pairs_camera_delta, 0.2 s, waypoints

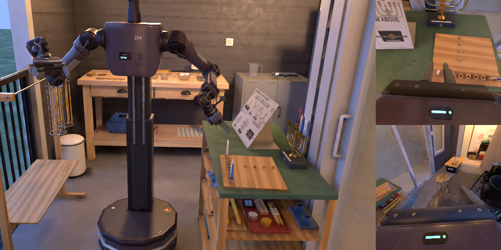R -563 -207 1365, 51 59 -62, -82 13 -55, 110. L 206 26 1682, 66 71 23, -3 33 -94, 24. Base. Camera 725, 4 -94 -33

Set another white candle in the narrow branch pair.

R: position x=+0 y=+0 z=+0 rotation rx=-0.1 ry=+0.0 rz=+0.0 | L: position x=-30 y=+49 z=+14 rotation rx=-0.1 ry=+0.4 rz=+0.6 | base forward=+1 left=+0 turn_left=+0.0
